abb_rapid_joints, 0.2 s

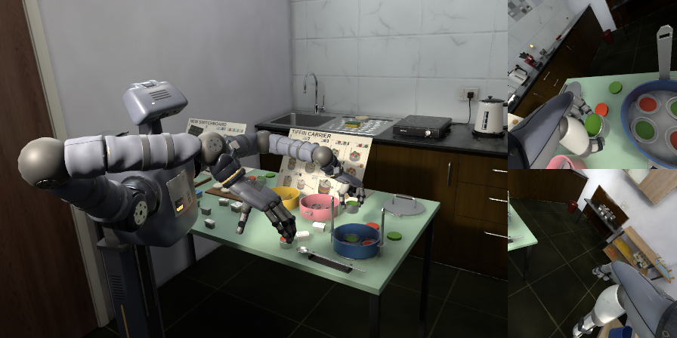R joints -7 130 26 121 104 -56 51, 463 -270 324, 0 0 -100, 100 0 0, 96, tips 15 -12 123, 21 106 124, 4 106 125, -13 107 122, -28 104 102. L joints 81 60 -82 96 52 -73 66, 615 361 110, 0 0 -100, -91 -42 0, 27, tips 15 -17 124, 15 -73 125, 6 -44 64, -10 -41 57, -21 -41 52. Torso joints 631. Base. Camera 696 -1060 764, -28 90 -33, 96 28 -7
T_ROB_R: MoveAbsJ [-6.6,129.6,26.4,121.3,104.1,-56.3,50.5], vmax, fine, tool0;
T_ROB_R: g_MoveTo 96.0;
T_ROB_R: Set_thumb [14.9,-12.0,123.1];
T_ROB_R: Set_index [21.1,105.7,124.2];
T_ROB_R: Set_middle [4.0,106.3,125.3];
T_ROB_R: Set_ring [-12.5,106.7,121.6];
T_ROB_R: Set_little [-28.2,104.4,102.2];
T_ROB_L: MoveAbsJ [81.0,59.6,-82.3,96.3,52.2,-73.4,66.2], vmax, fine, tool0;
T_ROB_L: g_MoveTo 26.6;
T_ROB_L: Set_thumb [15.1,-16.9,124.1];
T_ROB_L: Set_index [15.0,-73.1,125.1];
T_ROB_L: Set_middle [6.2,-43.8,64.0];
T_ROB_L: Set_ring [-9.8,-41.3,57.2];
T_ROB_L: Set_little [-21.4,-40.5,51.9];
Set_torso [630.8];
Set_base [0.0,0.0,0.0];

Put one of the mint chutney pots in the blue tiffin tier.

T_ROB_R: MoveAbsJ [-6.4,129.6,26.6,120.9,104.6,-56.6,50.1], vmax, fine, tool0;
T_ROB_L: MoveAbsJ [83.6,53.2,-84.4,95.6,51.8,-76.8,70.4], vmax, fine, tool0;
T_ROB_L: g_MoveTo 11.9;
T_ROB_L: Set_thumb [17.0,-38.5,119.3];
T_ROB_L: Set_index [18.3,-50.4,119.2];
T_ROB_L: Set_middle [6.2,-44.5,62.9];
T_ROB_L: Set_ring [-10.5,-42.0,56.6];
T_ROB_L: Set_little [-21.0,-40.3,52.0];
Set_torso [627.8];
